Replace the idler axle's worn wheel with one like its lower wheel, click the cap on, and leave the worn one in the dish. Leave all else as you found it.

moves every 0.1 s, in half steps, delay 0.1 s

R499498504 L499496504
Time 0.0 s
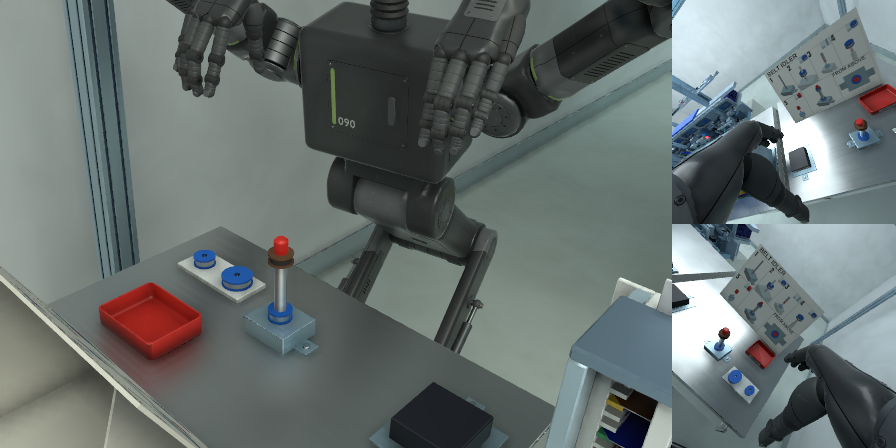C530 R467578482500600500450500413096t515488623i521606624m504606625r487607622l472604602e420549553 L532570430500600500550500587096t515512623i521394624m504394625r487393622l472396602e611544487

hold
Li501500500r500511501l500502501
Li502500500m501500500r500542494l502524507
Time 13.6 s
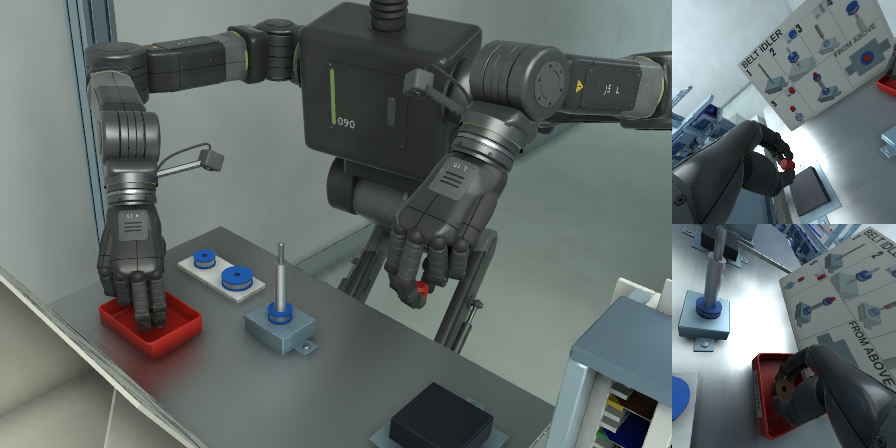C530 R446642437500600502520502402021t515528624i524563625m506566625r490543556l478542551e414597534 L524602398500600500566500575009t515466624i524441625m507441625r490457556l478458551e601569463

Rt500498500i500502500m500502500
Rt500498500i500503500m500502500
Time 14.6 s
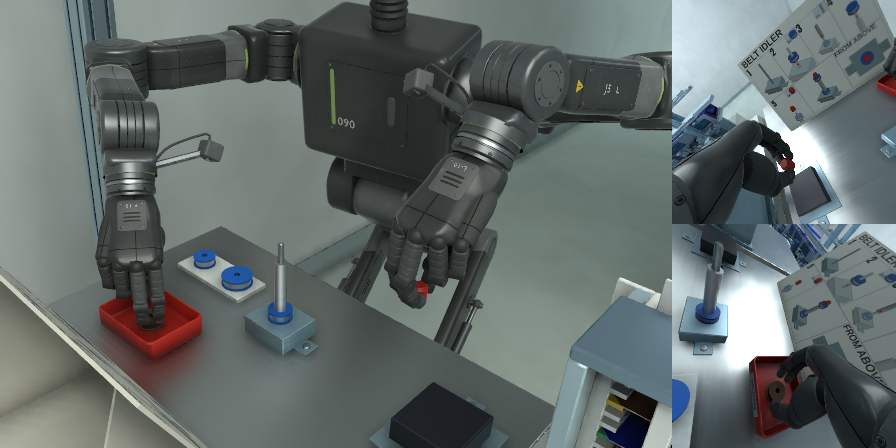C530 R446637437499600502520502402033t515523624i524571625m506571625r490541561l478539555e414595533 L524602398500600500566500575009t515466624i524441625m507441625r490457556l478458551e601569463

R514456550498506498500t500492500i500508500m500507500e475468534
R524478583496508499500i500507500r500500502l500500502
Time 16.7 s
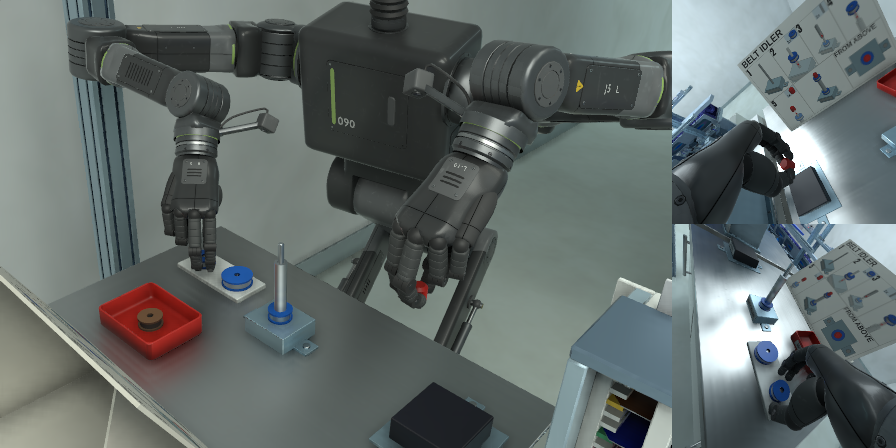C530 R458642472500600496506496400039t515521624i523575625m506574625r490540565l479539559e400593555 L524602398500600500566500575009t515466624i524441625m507442625r490457556l478458551e601569463

Rt500503500i500495500m500496500l500500501 Lt501488496
Ri500495500m500495500
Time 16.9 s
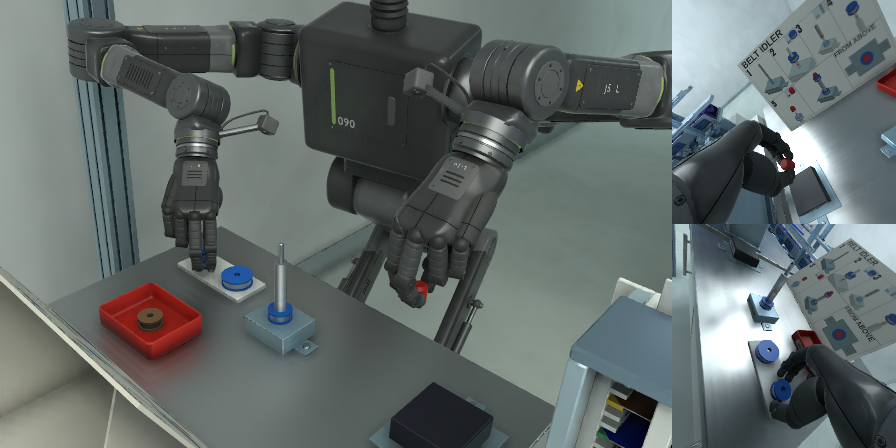C530 R458642472500600496506496400034t515523624i524572625m506571625r490540566l479539559e400593555 L524602398500600500566500575009t515466624i524441625m507442625r490457556l478458551e601569463

Rt500503500i500495500m500495500
Rt500504500i500495500m500495500
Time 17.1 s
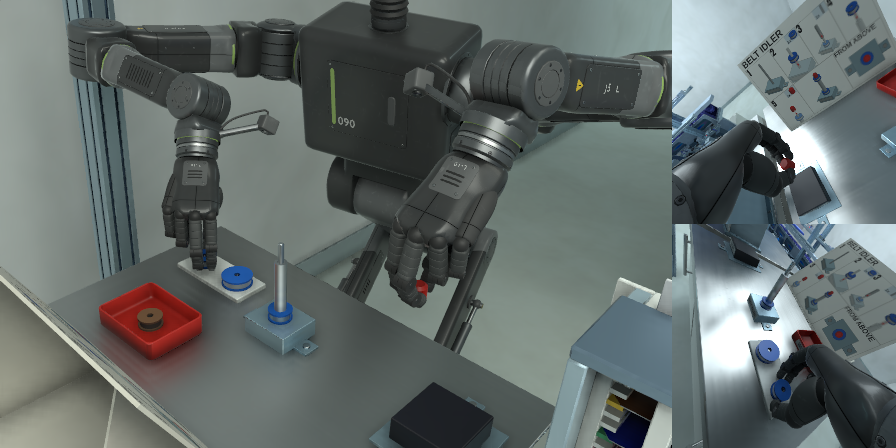C530 R458642472500600496506496400030t515523624i524568625m506569625r490540566l479539560e400593555 L524602398500600500566500575009t516465624i524441625m507442625r490457556l478458551e601569463

Rt500504500i500495500m500501500 Lt500493498i499504499m500504498
Rt500504500i500495500m500501500
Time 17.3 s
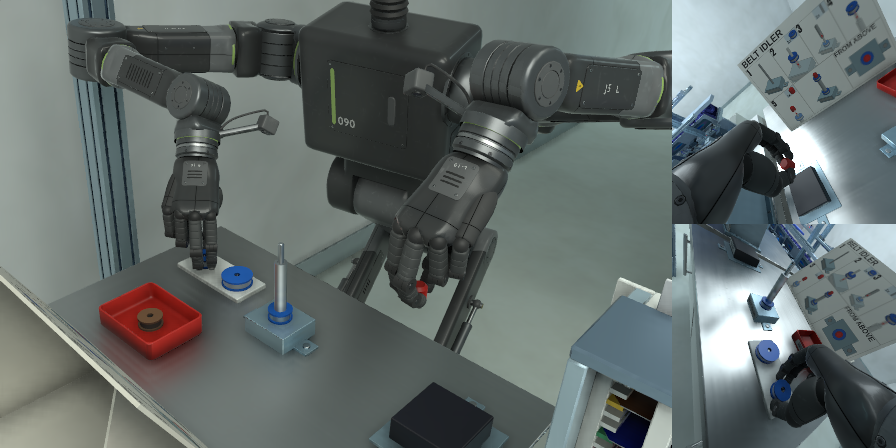C530 R458642472500600496506496400027t515525624i524565625m506567626r490540566l479539560e400593555 L524602398500600500566500575009t516465624i524441625m507442625r490457556l478458551e601569463

Rt500505500i500499500
R498498502t500505500i500501500 Lt499492498
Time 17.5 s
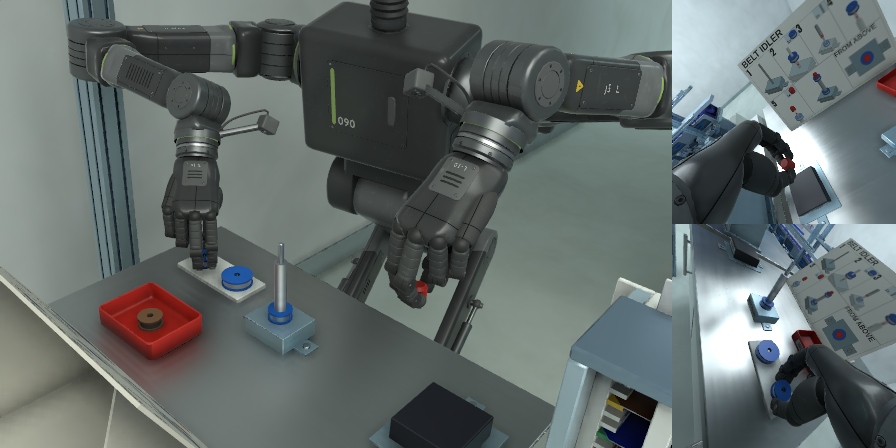C530 R458642472500600496506496400025t515526624i524564626m506569626r490540566l479539560e400593555 L524602398500600500566500575010t516466624i524441625m507441625r490457556l478458551e601569463

R498494502t501502499i500497499m500498499
R498480500t501506499i499494499m500496499r500500499l500500499
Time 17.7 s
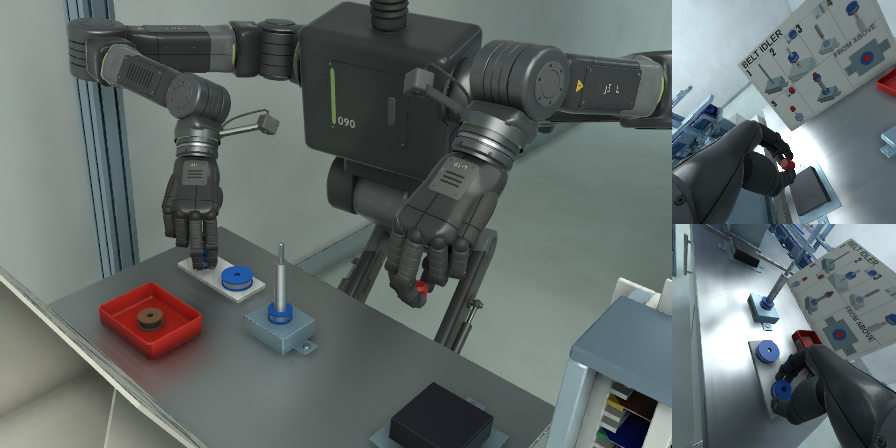C530 R458642472500600496506496400024t515528625i524565626m506569626r490540566l479539560e400593555 L524602398500600500566500575010t516466624i524441625m507441625r490457556l478458551e601569463

R500462502t501509497i499493498m500494498r500500497l500500497
R500436502t501511497m500494498l501500497e504462501
